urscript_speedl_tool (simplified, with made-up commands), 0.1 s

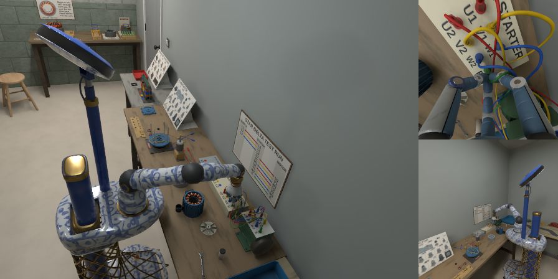R 278 1196 1057, 8 100 6, 81 -3 -59, 0, tips 0 -9 145, 8 5 145, -5 3 143. Base. Camera 1302, 7 59 80, 99 -11 0

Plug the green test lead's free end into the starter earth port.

speedl(in_tool([-0.007, -0.005, 0.036, 0.00, 0.00, 0.00]), a=5)
rq_move(250)
set_thumb([0.000, 0.000, 0.000])
set_index([0.010, 0.010, 0.010])
set_middle([0.000, 0.009, 0.012])
set_base([0.000, 0.000, 0.00])
